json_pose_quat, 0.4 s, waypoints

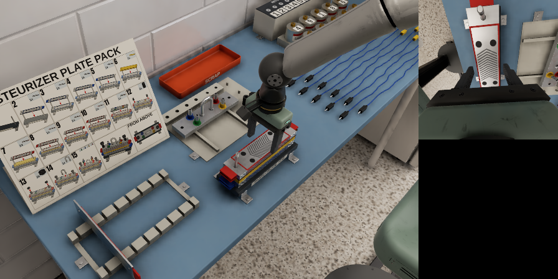R 476 219 976, 0 0 -100, 100 0 0, 68. Base. Camera 95 825 1724, 47 -50 -73, -70 -71 4
{"arm": {"position": [0.476, 0.219, 0.976], "rotation": [0.001, -0.707, -0.707, 0.002], "gripper": 0.068}, "base": [0.000, 0.000, 0.000]}

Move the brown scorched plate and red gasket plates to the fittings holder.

{"arm": {"position": [0.476, 0.219, 0.945], "rotation": [0.000, -0.707, -0.707, 0.001]}}
